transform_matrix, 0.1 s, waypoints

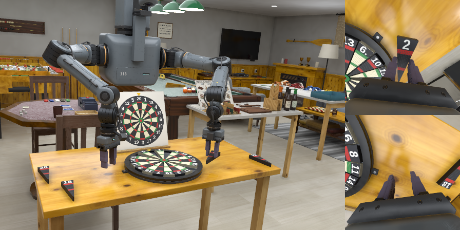R 513 -277 72, 4 2 -100, 54 -84 1, 43. L 561 217 75, 4 1 -100, 82 57 3, 31. Base. Camera 1705 -656 586, -85 48 -23, 47 88 7
right matrix: 0.838 0.545 0.036 0.513 0.544 -0.839 0.015 -0.277 0.039 0.007 -0.999 0.072; gripper: 0.043
left matrix: -0.572 0.820 0.037 0.561 0.820 0.572 0.007 0.217 -0.015 0.034 -0.999 0.075; gripper: 0.031
base: 0.000 0.000 0.000

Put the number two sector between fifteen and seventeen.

right matrix: 0.930 0.365 0.048 0.534 0.365 -0.931 0.007 -0.335 0.047 0.011 -0.999 0.071
left matrix: -0.196 0.980 0.032 0.560 0.981 0.196 0.007 0.179 0.001 0.033 -0.999 0.076; gripper: 0.027
base: 0.000 0.000 -0.001
